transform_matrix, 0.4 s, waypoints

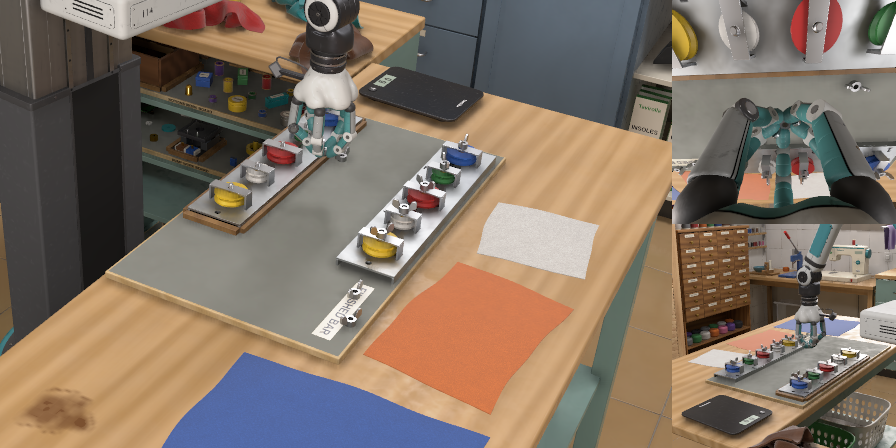R 500 17 97, 0 0 -100, 75 67 0, 14, tips 0 -13 143, 12 -6 142, 10 12 144, -10 12 144, -12 -6 143. Camera 1429 -1388 997, -45 72 -53, 82 57 7
matrix: -0.665 0.747 0.002 0.500 0.747 0.665 -0.002 0.017 -0.003 0.000 -1.000 0.097; gripper: 0.014; thumb: 0.000 -0.013 0.143; index: 0.012 -0.006 0.142; middle: 0.010 0.012 0.144; ring: -0.010 0.012 0.144; little: -0.012 -0.006 0.143

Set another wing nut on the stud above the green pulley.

matrix: -0.827 0.562 -0.002 0.420 0.562 0.827 0.000 0.100 0.002 -0.001 -1.000 0.097; gripper: 0.000; thumb: 0.000 -0.012 0.142; index: 0.006 -0.002 0.138; middle: 0.005 0.006 0.139; ring: -0.003 0.006 0.139; little: -0.006 -0.002 0.139
